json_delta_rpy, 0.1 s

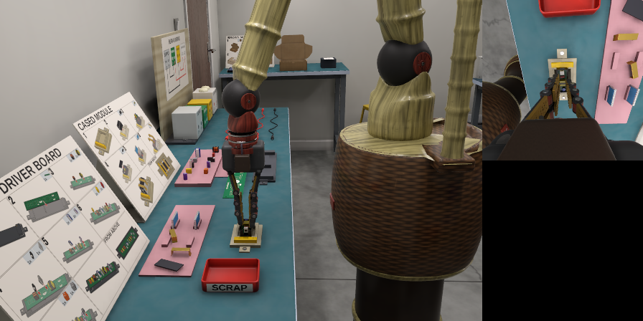R 432 200 874, 0 0 -100, 100 -5 0, 13. Camera 394 1150 1339, 4 -94 -33, -100 -3 -4

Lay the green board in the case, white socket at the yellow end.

{"arm": {"position": {"x": -0.2, "y": 0.1, "z": -0.4}, "grip": 0.22}}
